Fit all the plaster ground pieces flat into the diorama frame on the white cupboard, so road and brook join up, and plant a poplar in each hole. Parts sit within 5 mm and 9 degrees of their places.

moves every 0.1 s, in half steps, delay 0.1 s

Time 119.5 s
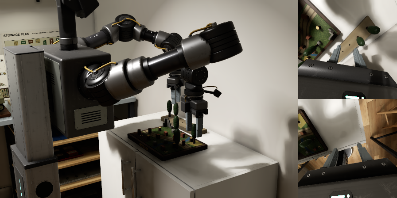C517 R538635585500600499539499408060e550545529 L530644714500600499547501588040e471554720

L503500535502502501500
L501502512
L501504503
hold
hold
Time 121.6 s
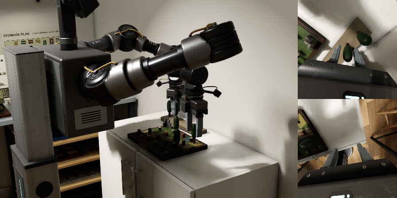C517 R538635585500600499539499408060e550545529 L530660723500600500550500587040e473566722

hold
hold
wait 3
L498482499
L498464499
L497458496
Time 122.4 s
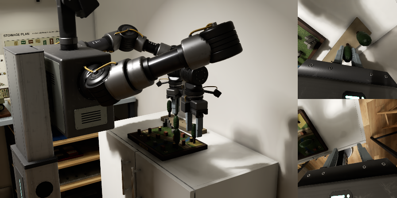C517 R538635585500600499539499408060e550545529 L530659723500600500550500587023e472565723

L492464489
L479464474
L464464455
L445462430
L428462411
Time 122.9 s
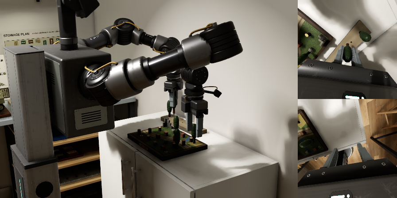C517 R538635585500600499539499408060e550545529 L526649718500600501550499587023e468558725

L421466403
L420474400
L418492399e494486499
L419510397e507494490
L420518400e520506481
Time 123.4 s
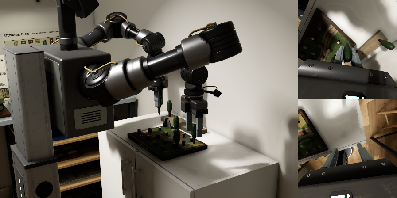C517 R538635585500600499539499408060e550546529 L507642693501600501550499587023e462551729

L423520404e529508474
L440522423e529510472
L455526442e529516474
L474532467e522520482
L489532486e515526496
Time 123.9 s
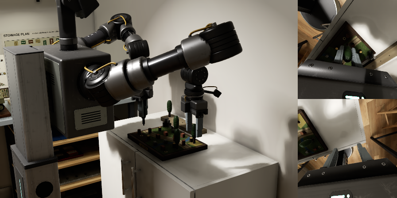C517 R538635585500600499539499408060e550546529 L491647673501600501550499587023e469553723

L497524496e508522502
L500514500e504512502
L500508500e502506501
L498504499e501502503
hold
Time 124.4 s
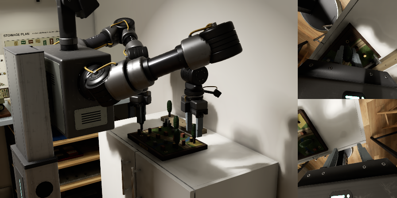C517 R538635585500600499539499408060e550546529 L489653670500600500550500587023e471557722

hold
hold
hold
L500508500
L499516502500498500500
L499520502
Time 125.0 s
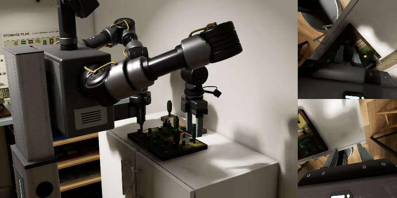C517 R538635585500600499539499408060e550545529 L488654670500600500550500587023e471558722

L499516502
L499514502
L500512500
L500508500
L500504500
